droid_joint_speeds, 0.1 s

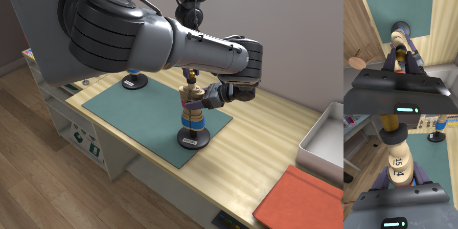R joints 62 -5 -123 44 -30 63 -158, 343 129 215, -67 61 -42, 67 74 0, 62. L joints 93 31 -116 123 -68 -11 94, 345 134 335, 0 0 -100, 100 8 0, 29. Torso joints 747. Base. Camera -22 -716 948, 24 72 -65, 93 -37 -7

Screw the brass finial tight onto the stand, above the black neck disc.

[0.00, 0.00, 0.00, 0.00, 0.00, 0.00, 0.00, 0.44, 0.08, -0.04, -0.10, 0.00, 0.08, 0.03, -1.91, 1.00, 0.001, 0.000, 0.000, 0.00]
